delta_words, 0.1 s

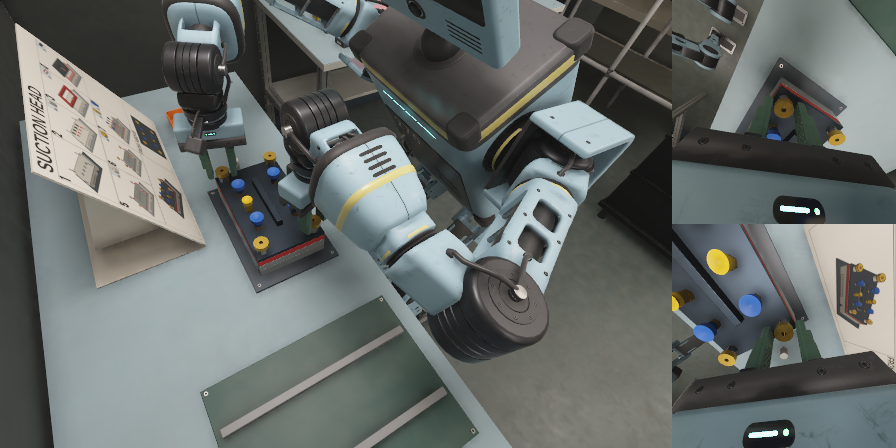R -192 500 506, 0 100 1, -97 0 -25, 32. L -10 501 393, 0 100 -1, -63 0 -78, 31. Base. Camera 589, 5 79 61, 100 -6 0

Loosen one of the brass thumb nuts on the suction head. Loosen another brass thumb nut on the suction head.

R right 0 ccw 15 close 13 L right 1 ccw 15 close 9 B500500500
